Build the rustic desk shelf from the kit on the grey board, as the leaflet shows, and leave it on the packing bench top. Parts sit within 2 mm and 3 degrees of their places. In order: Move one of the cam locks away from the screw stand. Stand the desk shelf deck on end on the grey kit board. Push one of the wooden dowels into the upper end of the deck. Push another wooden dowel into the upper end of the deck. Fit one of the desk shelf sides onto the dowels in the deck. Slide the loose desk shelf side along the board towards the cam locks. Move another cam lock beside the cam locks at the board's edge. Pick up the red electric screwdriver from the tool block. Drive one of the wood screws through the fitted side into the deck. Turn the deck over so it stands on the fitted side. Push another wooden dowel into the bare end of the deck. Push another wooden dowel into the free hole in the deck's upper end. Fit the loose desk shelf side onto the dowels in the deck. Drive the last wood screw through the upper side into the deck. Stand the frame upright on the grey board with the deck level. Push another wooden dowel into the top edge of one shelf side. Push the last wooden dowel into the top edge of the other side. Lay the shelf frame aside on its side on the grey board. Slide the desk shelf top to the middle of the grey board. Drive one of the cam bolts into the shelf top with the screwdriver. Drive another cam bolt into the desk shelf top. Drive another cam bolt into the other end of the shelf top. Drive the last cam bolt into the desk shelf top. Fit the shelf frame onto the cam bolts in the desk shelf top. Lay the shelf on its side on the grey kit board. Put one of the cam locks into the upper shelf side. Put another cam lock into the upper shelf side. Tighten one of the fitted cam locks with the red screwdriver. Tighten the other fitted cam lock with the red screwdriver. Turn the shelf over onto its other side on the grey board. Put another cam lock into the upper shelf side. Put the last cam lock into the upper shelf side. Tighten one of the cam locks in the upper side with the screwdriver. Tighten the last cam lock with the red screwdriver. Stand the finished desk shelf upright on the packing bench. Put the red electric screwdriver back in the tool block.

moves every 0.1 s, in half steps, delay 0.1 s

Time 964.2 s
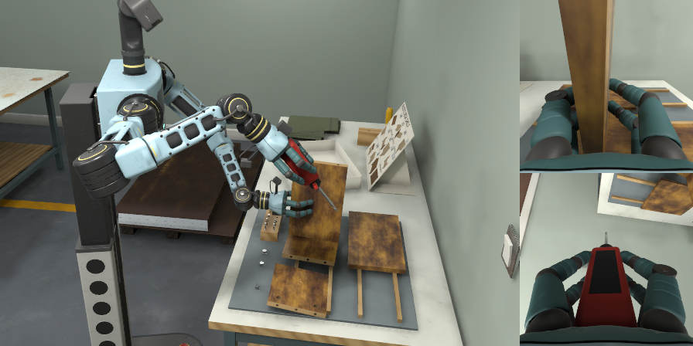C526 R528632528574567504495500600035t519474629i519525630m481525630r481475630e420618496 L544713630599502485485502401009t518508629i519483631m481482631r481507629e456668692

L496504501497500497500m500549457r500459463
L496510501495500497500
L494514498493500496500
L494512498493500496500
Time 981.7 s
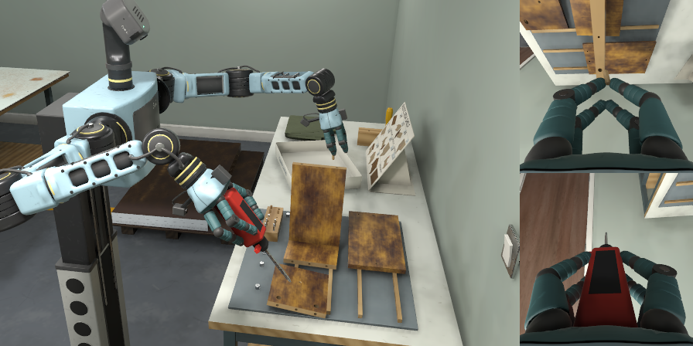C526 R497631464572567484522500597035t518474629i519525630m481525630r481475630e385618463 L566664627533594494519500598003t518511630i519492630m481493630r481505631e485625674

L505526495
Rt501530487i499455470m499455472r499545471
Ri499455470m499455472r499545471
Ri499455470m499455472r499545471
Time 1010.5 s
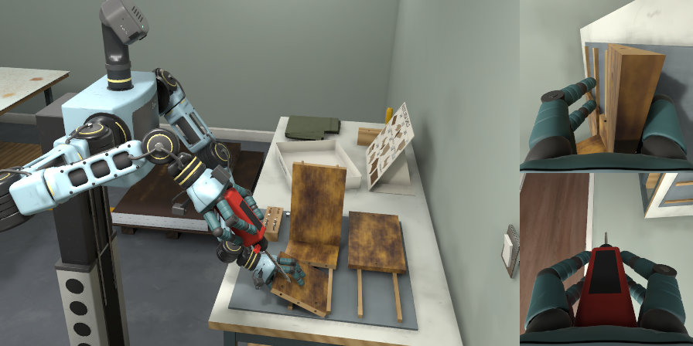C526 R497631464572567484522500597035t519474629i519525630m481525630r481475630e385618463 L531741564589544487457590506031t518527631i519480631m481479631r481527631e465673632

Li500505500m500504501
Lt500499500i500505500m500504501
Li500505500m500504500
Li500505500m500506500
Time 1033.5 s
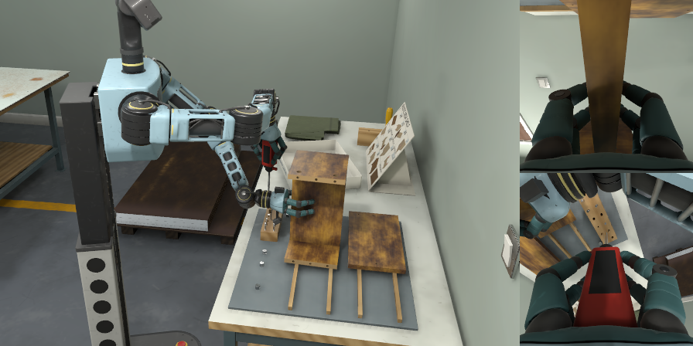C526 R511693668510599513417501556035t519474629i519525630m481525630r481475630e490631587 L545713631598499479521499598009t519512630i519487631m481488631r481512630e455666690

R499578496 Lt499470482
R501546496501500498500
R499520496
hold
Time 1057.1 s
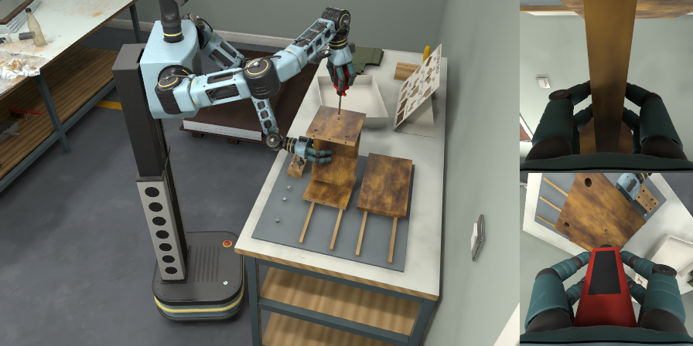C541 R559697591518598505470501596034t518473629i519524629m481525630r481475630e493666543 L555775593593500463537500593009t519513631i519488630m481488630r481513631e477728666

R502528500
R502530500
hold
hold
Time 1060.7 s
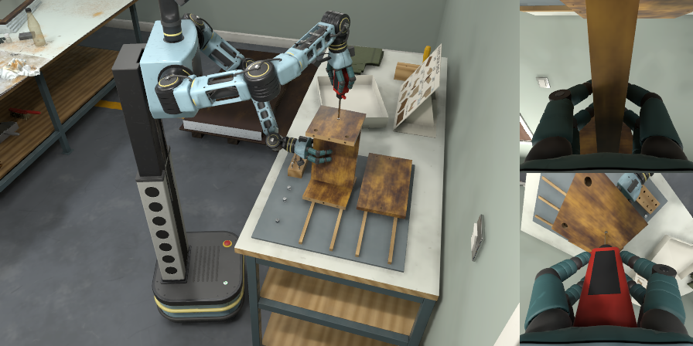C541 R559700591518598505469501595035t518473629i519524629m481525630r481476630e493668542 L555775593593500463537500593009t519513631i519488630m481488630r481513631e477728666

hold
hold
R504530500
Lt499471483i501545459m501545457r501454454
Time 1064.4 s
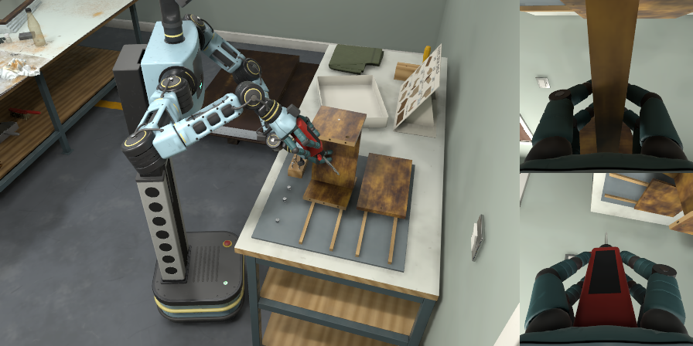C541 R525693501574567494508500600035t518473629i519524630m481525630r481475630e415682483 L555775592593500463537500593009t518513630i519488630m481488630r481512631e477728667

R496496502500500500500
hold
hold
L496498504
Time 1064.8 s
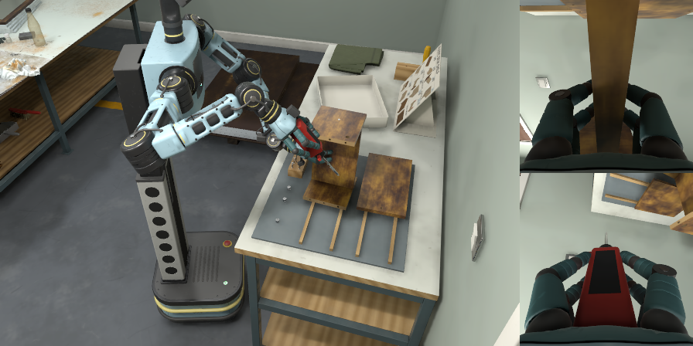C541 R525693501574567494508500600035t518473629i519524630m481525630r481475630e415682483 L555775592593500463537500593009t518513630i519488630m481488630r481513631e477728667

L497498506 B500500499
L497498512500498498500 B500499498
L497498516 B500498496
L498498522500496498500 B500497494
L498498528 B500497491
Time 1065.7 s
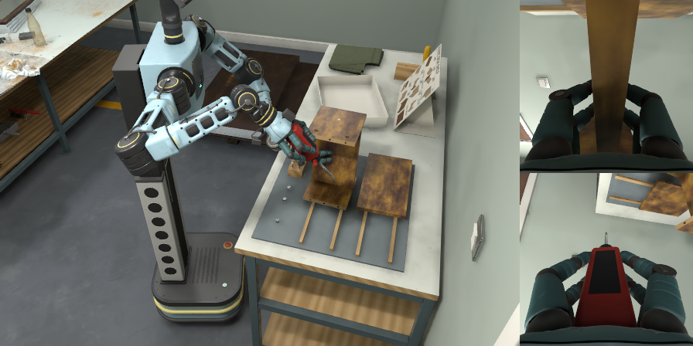C541 R521693494573567491512500599035t518473629i519524630m481525630r481475630e410682481 L555775592593499463537500593009t518513630i519488630m481488630r481513631e479728667

L499498554500494498500 B500493484
L501498560500492498500 B500493482
L501498564500490498500e501492536 B500493480
L502498568500490498500 B500492479
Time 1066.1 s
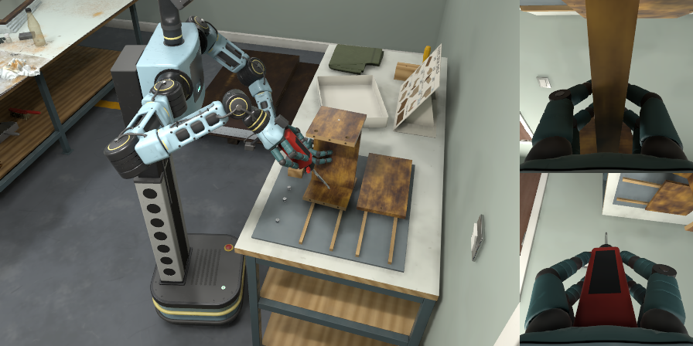C541 R515693486573567488516500599035t518473629i519524630m481525630r481475630e403682478 L555775591593499462538500593009t518513630i519488630m481488630r481513631e482727668

L502498572500490500500 B500492479
L502498574500490498500 B499491478
L503498579500488498500 B499491477
L503498583500488498500 B500491476
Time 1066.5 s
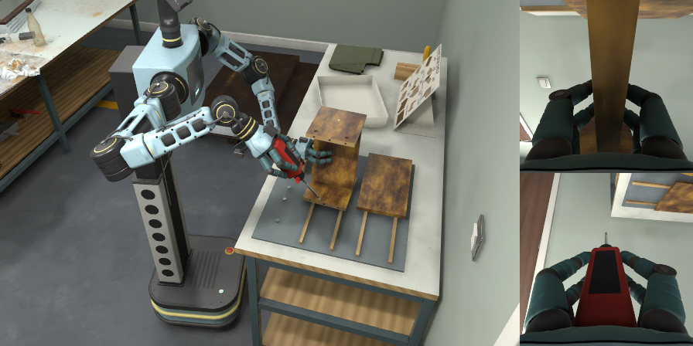C541 R507693477572567483522500597035t518473629i519524630m481525630r481475630e394682475 L555775591593500462538500593009t518513630i519488630m481488630r481513631e486726667

R496496504 L501498584500488498500 B500491475
L503498587500488498500e496488548 B500490474
L502498589500488498500e496486548 B500490474
L502498589500488498500e496486548 B500490474
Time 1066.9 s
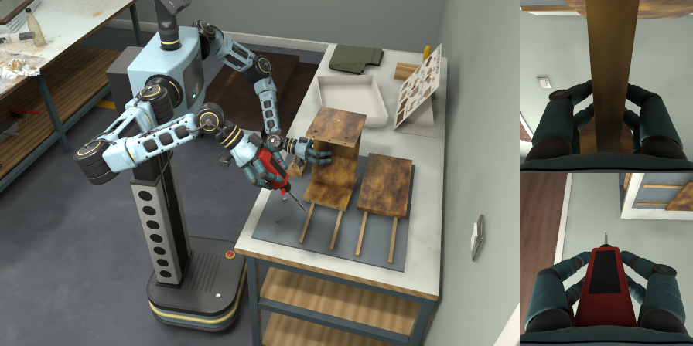C541 R497693466571567478529500596035t518473629i519524630m481525630r481475630e385682473 L555775591593500462538500593009t518513630i519488630m481488630r481513631e489724667

L504498589500488498500e494488548 B500490474
L504498589500488498500 B500490474
L504498589500488498500 B500490474
L505498587500488498500 B499490475
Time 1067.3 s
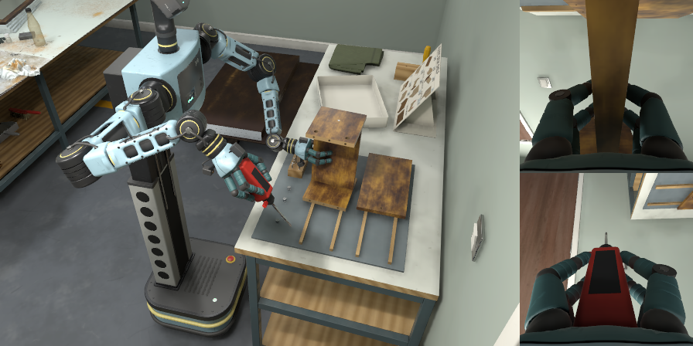C541 R486693456569567473536500593035t518473629i519524630m481525630r481475630e375682471 L555775591592500462538500592009t518513630i519488630m481488630r481513631e493722665

L505498587500488498500 B499490475
L503498585500488498500 B500491476
L503498583500488498500 B500491476
L503498581500488498500e493484536 B500491477
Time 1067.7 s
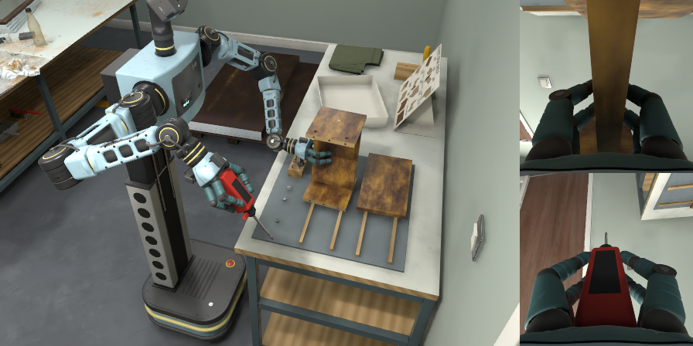C541 R475693447567567468543500590035t518473629i519524630m481525630r481475630e365682470 L555775591592500462538500592009t518513630i519488630m481488630r481512631e494720664

L503498577500490498500 B500491478
L502498572500490498500 B500492479
L502498568500490498500 B500493481
L503498564500490498500 B500493482
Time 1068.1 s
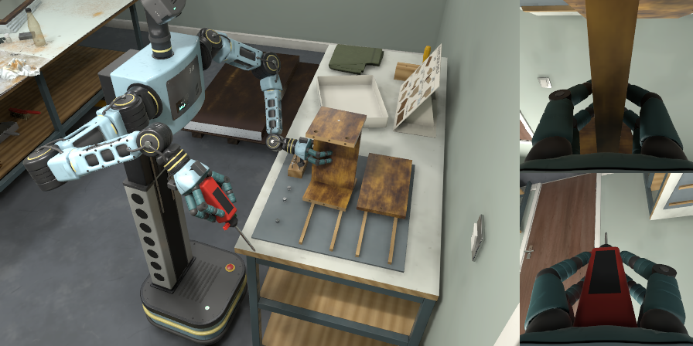C541 R465693439565567464548500588035t518473629i519524630m481525630r481475630e356682469 L555775591592500462538500592009t518513630i519488630m481488630r481513631e496717661

L503498560500492498500 B500494483
L503498556500492498500 B500494484
L502498550500494498500 B500495486
L502498544500494498500t501470483m500545458 B500495488
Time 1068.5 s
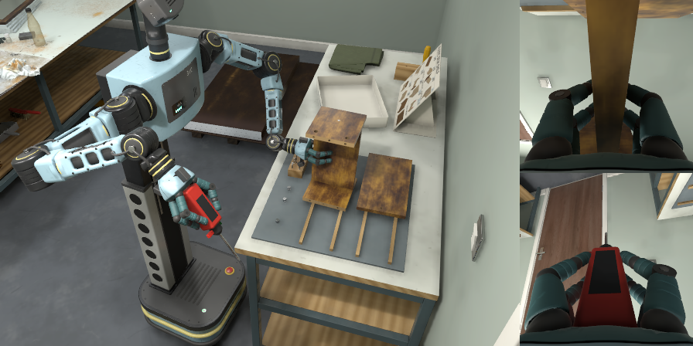C541 R456693434563567461552500585035t518473629i519524630m481525630r481475630e350682469 L555775591593500462538500593009t518513630i519488630m481488630r481512631e497716659

L503498538500494498500 B500496490
L501498534 B500496491
L502498528500496500500 B500497493
L500498520 B500498495
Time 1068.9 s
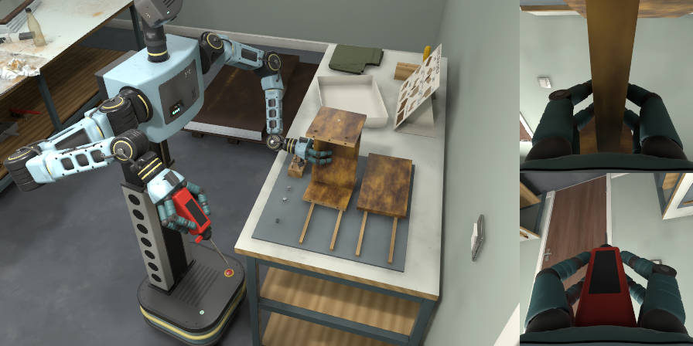C541 R451693431562567459555500584035t518473629i519524630m481525630r481475630e346682469 L555775591593499462538500593009t519513630i519488630m481488630r481512631e497714658

L499498514 B500499497
L499498510
hold
hold
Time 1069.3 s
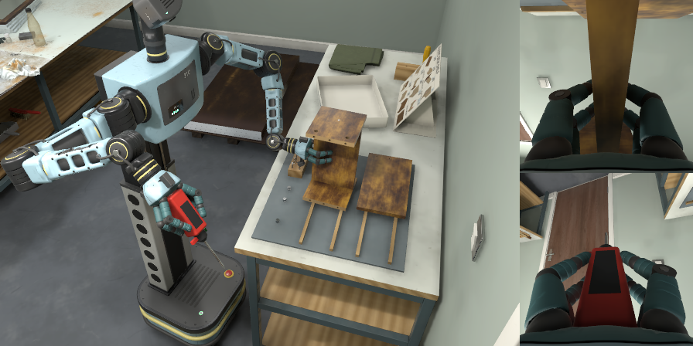C541 R450693431561567459556500583035t518473629i519524630m481525630r481475630e346682469 L555775591593500462538500593009t519513630i519488630m481488630r481512630e497714658

hold
hold
L498486502
L498470502498500500500
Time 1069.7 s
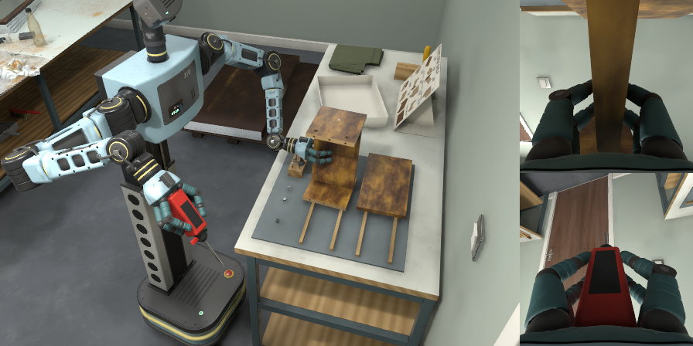C541 R450693431561567459556500583035t518473629i519524630m481525630r481475630e346682469 L555775592593500462538500593009t519513630i519488630m481488630r481512631e497714658

L496454498490500503500
L495444492477498508500
L492452481461498513500
L488460475448498518500
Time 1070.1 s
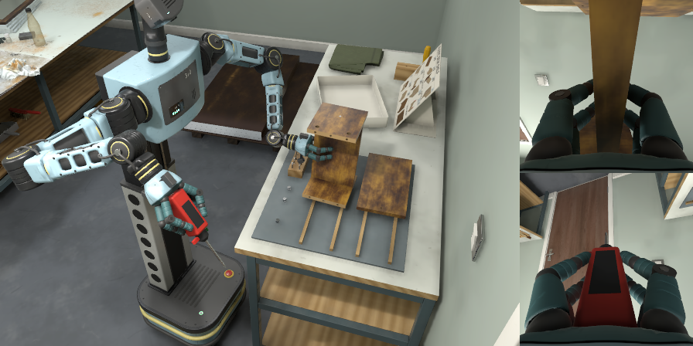C541 R451693431561567459556500583035t518473629i519524630m481525630r481475630e345682469 L555769591593501463537507593009t519513631i519488630m481488630r481512630e497710662

L488476471440498519500
L488488471436498521500
L488500471436496521500e504522474
L486508473436496523500
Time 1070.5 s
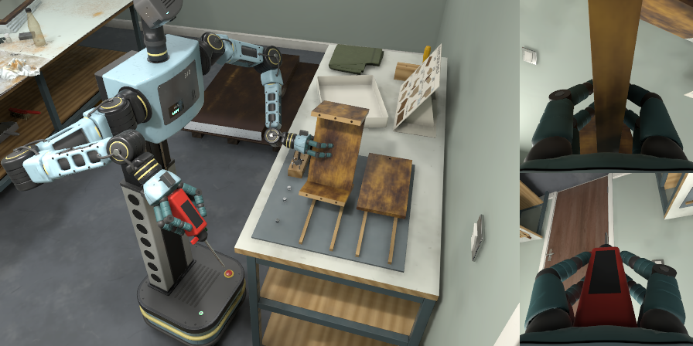C541 R450693431561567459556500583035t518473629i519524630m481525630r481475630e346682469 L554766586593501464533542585009t519513631i519488630m481488630r481512630e497713660

L486514471436498521500
Ri501455471m501455472r501544472 L486522471436498521500
L486534471438498521500
L486542473438498521500
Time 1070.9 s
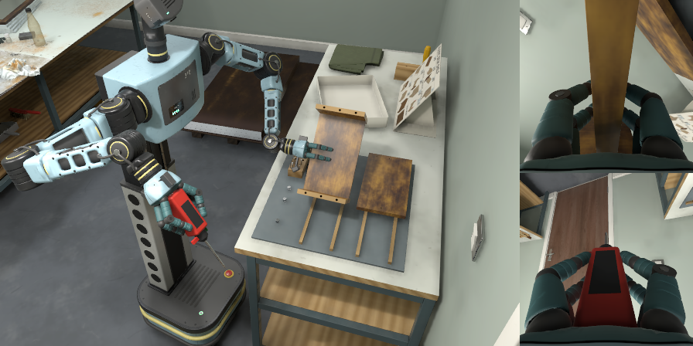C541 R450693431561567459556500583035t518473629i519524630m481525630r481475630e345682469 L552770581594500466523574564009t519513631i519488630m481488630r481512630e497718655

L486550473438498521500
L486554473436496521500e486546449
L486554473436496521500e485546446
L486552473438498521500e483544446
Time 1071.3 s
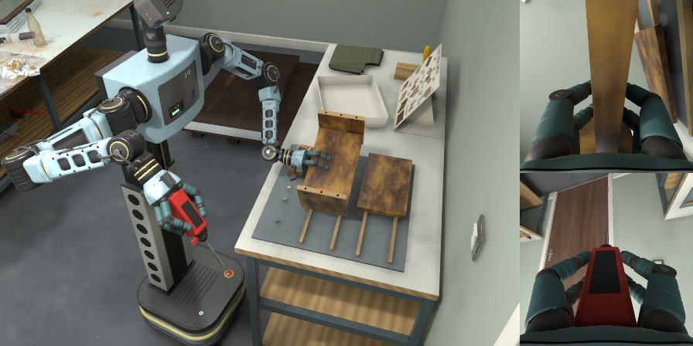C541 R450693431561567459556500583035t518473629i519524630m481525630r481475630e345682469 L550779576595500468511594533009t519513631i519488630m481488630r481513631e494726647

L488554477446498517500e476544450
L490554481457498514500e476540450
L491550491473500508500e478536458
L494538497486500503500e485524467
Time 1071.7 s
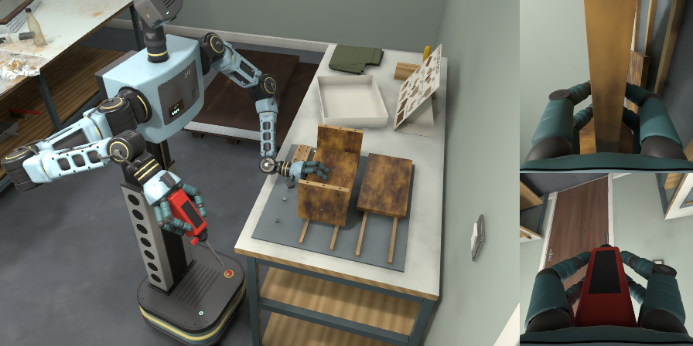C541 R450693431561567459556500583035t518473629i519524630m481525630r481475630e345682469 L549789571595500469501600503009t519513631i519488630m481488630r481513631e490733639

L496522502
hold
Lt500470482i500544460m500544459r500454453
Ri501455471m501455472r501544472
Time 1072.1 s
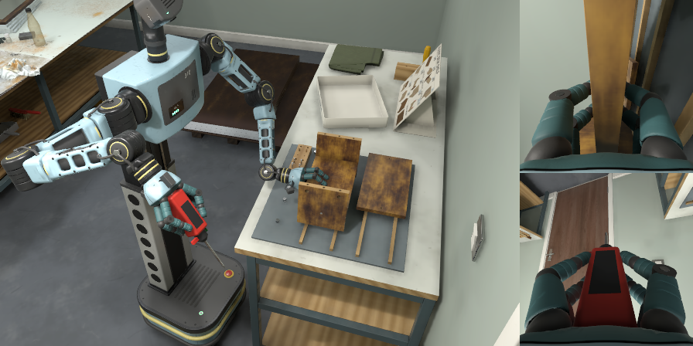C541 R450693431561567459556500583035t518473629i519524630m481525630r481475630e345682469 L549794571595500469500600500009t519513631i519488630m481488630r481513630e489735637

Ri501455471m501455472r501544472
Ri501455471m501455472r501544472
Ri501455471m501455472r501544472 L498500502
Ri501455471m501455472r501544472 L498506502
Ri501455471m501455472r501544472 L498512502
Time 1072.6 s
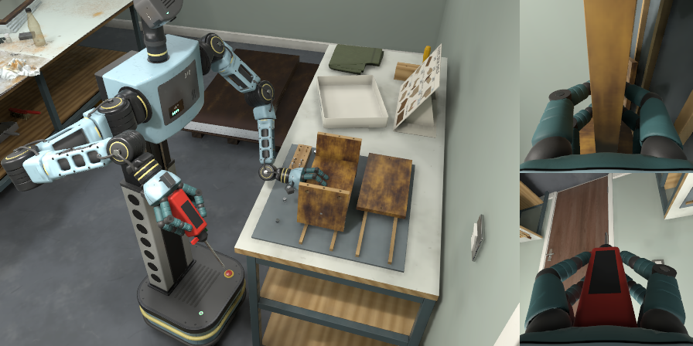C541 R450693431561567459556500583035t518473629i519524630m481525630r481475630e345682469 L549794571595500469500600500009t519513631i519488630m481488630r481513630e488735636

Ri501455471m501455472r501544472 L498514502
Ri501455471m501455472r501544472 L498514502500502498500
Ri501455471m501455472r501544472 L498510504
Ri501455471m501455472r501544472 L496504504
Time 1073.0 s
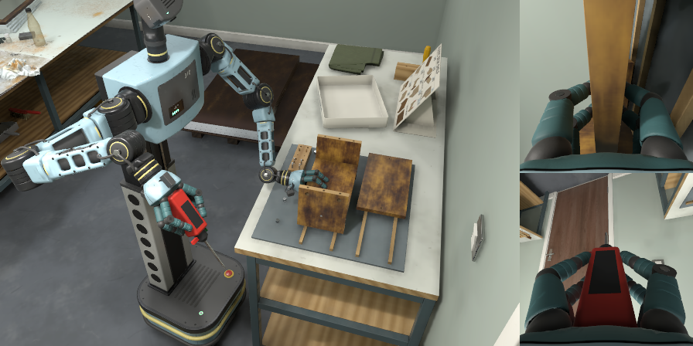C541 R450693431561567459556500583035t518473629i519524630m481525630r481475630e345682469 L549798571595500468500600500009t519513631i519488630m481488630r481513630e487736634

Ri501455471m501455472r501544472
Ri501455471m501455472r501544472
Ri501455471m501455472r501544472
Ri501455471m501455472r501544472
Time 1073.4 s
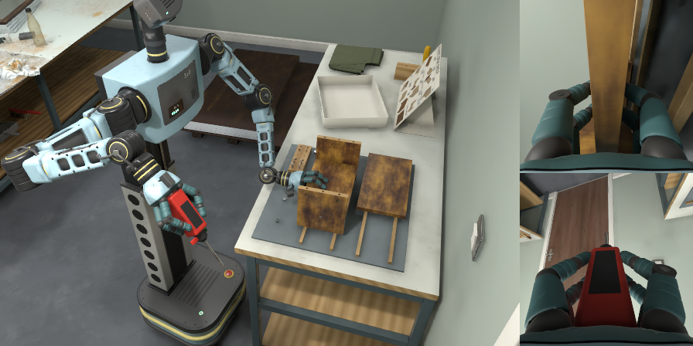C541 R450693431561567459556500583035t518473629i519524630m481525630r481475630e346682469 L549798571595500468500600500009t519513630i519488630m481488630r481513630e487737634

Ri501455471m501455472r501544472 L500494502
Ri501455471m501455472r501544472
Ri501455471m501455472r501544472
Ri501455471m501455472r501544472
Ri501455471m501455472r501544472 L498494504500500500500
Ri501455471m501455472r501544472
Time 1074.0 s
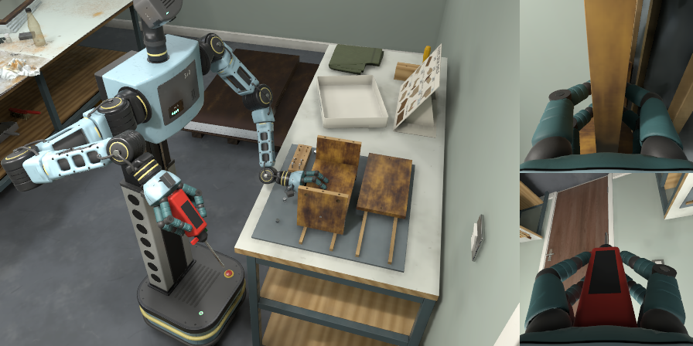C541 R450693431561567459556500583035t518473629i519524630m481525630r481475630e346682469 L549798571595500468500600500009t519513631i519488630m481488630r481513630e487736634

Ri501455471m501455472r501544472
Ri501455471m502455472r501544472 L498494502
Ri501455471m502455472r502544472 L498494502500500500500
Ri501455471m502455472r502544472
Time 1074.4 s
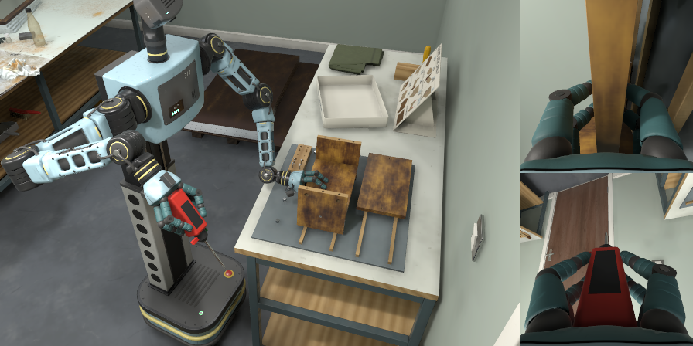C541 R450693431561567459556500583035t518473629i519524630m481525630r481475630e345682469 L549798571595501468499600500009t519513631i519488630m481488630r481513630e487736634

Ri501455471m502455472r502544472
Ri502455471m502455472r502544472 L498494504
Ri502455471m502455472r502544472
Ri502455471m502455472r502544472 L498500504t500482492i500529482m500530482r500468479
Ri502455471m502455472r502544472 L498502502498500498500t500498500i500503499m500503499r500497499
Ri502455471m502455472r502544472 L498504502498500496500t500502500i500498500m500498500r500502500
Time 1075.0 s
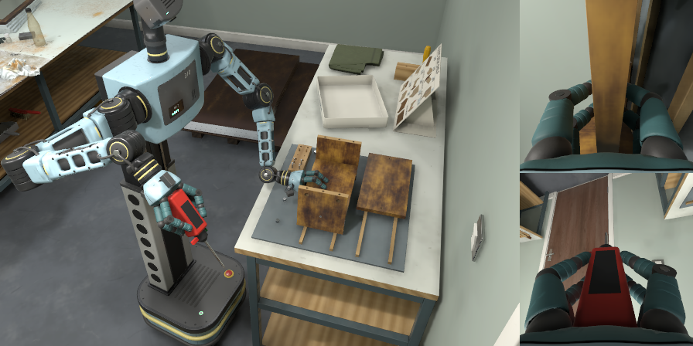C541 R450693431561567459556500583035t518473629i519524630m481525630r481475630e345682469 L549798571595501468499600500010t518513631i519488630m481488630r481513630e487736634

Ri502455471m502455472r502544472 Lt500504500i500496500m500496500r500503500
Ri502455471m502455472r502544472 Lt500509500i500491500m500491500r500508500
Ri502455471m502455472r502544472 Lt500510500i500489500m500489500r500511500
Ri502455471m502455472r502544472 Lt500507500i500492500m500492500r500508500
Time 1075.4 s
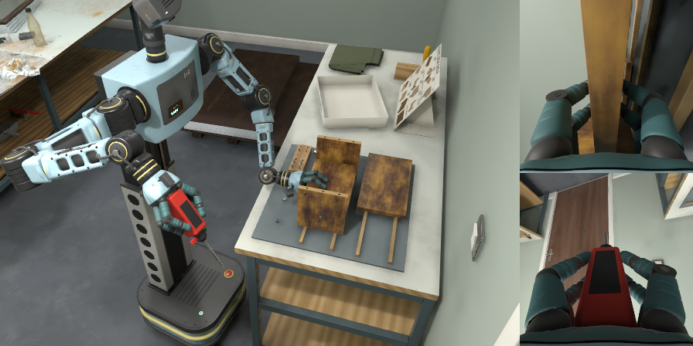C541 R450693431561567459556500583035t518473629i519524630m481525630r481475630e346682469 L549798571595499468501600500024t518521631i519481631m481481631r481519631e486737633

Ri502455471m502455472r502544472 Lr500504500
Ri502455471m502455472r502544472 Li500499500
Ri502455471m502455472r502544472
Ri502455471m502455472r502544472
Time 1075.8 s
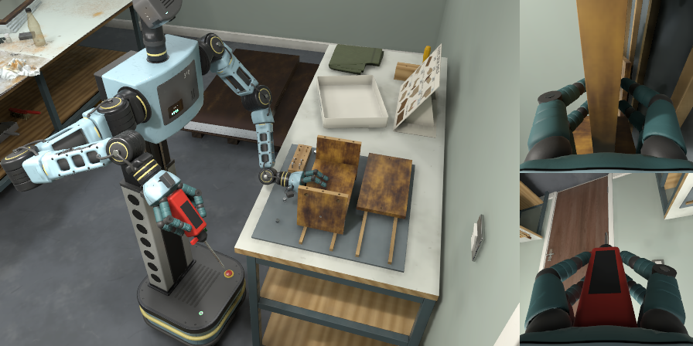C541 R450693431561567459556500583035t518473629i519524630m481525630r481475630e346682469 L549798571595499468501600500034t518525631i519475631m481475631r481525631e486737633

Ri502455471m502455472r502544472 L500498502
Ri502455471m502455472r502544472 L500498502500498500500
Ri502455471m502455472r502544472 L500496502
Ri502455471m502455472r502544472
Ri502455471m502455472r502544472 L498496502
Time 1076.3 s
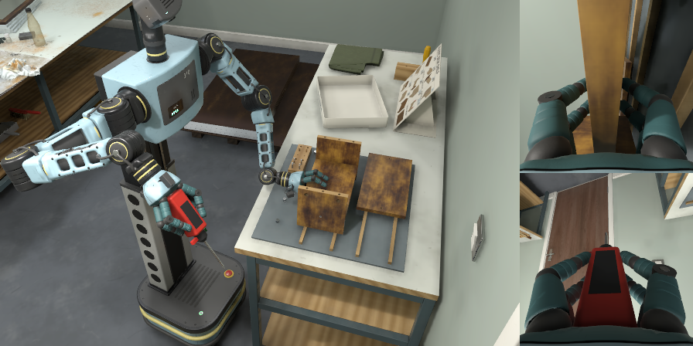C541 R450693431561567459556500583035t518473629i519524630m481525630r481475630e346682469 L549798571595499469501600500034t518525631i519475631m481475631r481525631e486737633

Ri502455471m502455472r502544472 L488496505
Ri502455471m502455472r502544472 L467498513
Ri502455471m502455472r502544472 L438498523
Ri502455471m502455472r502544472 L411500533
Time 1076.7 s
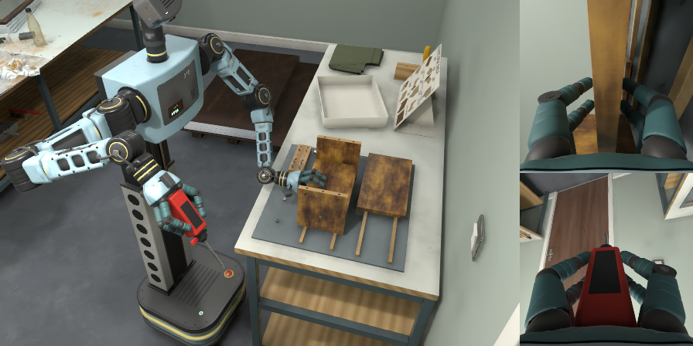C541 R450693431561567459556500583035t518473629i519524630m481525630r481475630e346682469 L544798572595500469500600500034t518525631i519475631m481475631r481525631e486737636

Ri502455471m502455472r502544472 L395496535498498504500
Ri502455471m502455472r502544472 L393492535497494510500e484500543
Ri502455471m502455472r502544472 L405484528494490518500
Ri502455471m502455472r502544472 L426478520492488525500
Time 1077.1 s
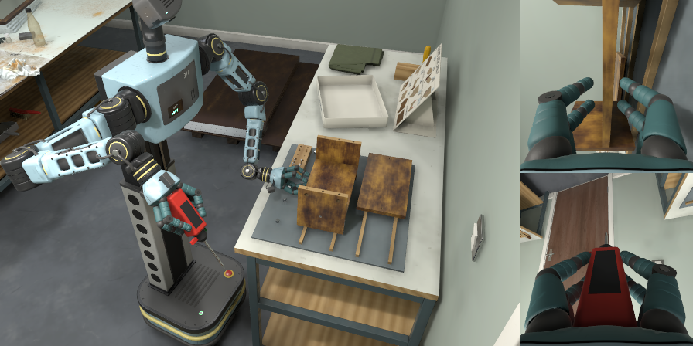C541 R450693431561567459556500583035t518473629i519524630m481525630r481475630e346682469 L527797578596504471495600499034t518525631i519475631m481475631r481525631e483737644

Ri502455471m502455472r502544472 L445472511489486531500
Ri502455471m502455472r502544472 L455468506489484535500
Ri502455471m502455472r502544472 L457468504489482535500
Ri502455471m502455472r502544472 L459468507489482535500
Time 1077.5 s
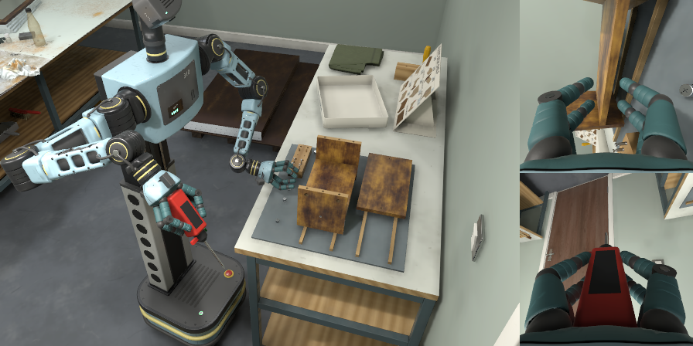C541 R450693431561567459556500583035t518473629i519524630m481525630r481475630e346682469 L518792579595522479476597492034t518525631i519475631m481475631r481525631e483735650

Ri502455471m502455472r502544472 L459470507489482535500
Ri502455471m502455472r502544472 L463470505489484533500
Ri502455471m502455472r502544472 L467474505489486529500
Ri502455471m502455472r502544472 L473480506492488523500
